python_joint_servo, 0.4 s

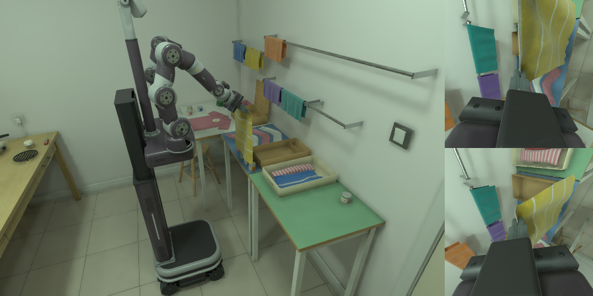R joints -15 -16 24 131 6 -7 85, 429 -87 407, 72 18 -67, -65 -16 -74, 2. L joints -16 -19 30 127 -2 -5 -88, 428 89 401, 70 -20 -68, -66 18 -73, 2. Torso joints 792. Base. Camera -24 -1276 927, 22 83 -50, 95 -29 -6
right.servo_j([-0.266, -0.274, 0.417, 2.289, 0.110, -0.122, 1.478])
right.gripper.move(0.002)
left.servo_j([-0.275, -0.324, 0.521, 2.221, -0.027, -0.095, -1.543])
left.gripper.move(0.002)
torso.move(0.792)
base.move(0.000, 0.000, 0.000)

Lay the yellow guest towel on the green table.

right.servo_j([-0.262, -0.278, 0.423, 2.285, 0.079, -0.120, 1.506])
right.gripper.move(0.003)
left.servo_j([-0.277, -0.323, 0.522, 2.219, -0.001, -0.092, -1.567])
left.gripper.move(0.003)
base.move(0.001, -0.076, 0.001)
